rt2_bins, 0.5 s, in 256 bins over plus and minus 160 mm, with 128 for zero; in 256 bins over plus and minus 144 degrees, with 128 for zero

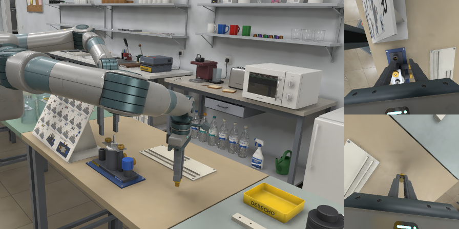R 480 -546 61, 0 1 -100, -86 -51 0, 14. L 420 -190 141, 0 0 -100, 100 0 0, 55. Base. Camera -245 -1275 590, 66 70 -28, 74 -67 5

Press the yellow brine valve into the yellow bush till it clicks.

0 125 207 165 128 128 128 239 214 159 144 128 128 128 115 128 128 128
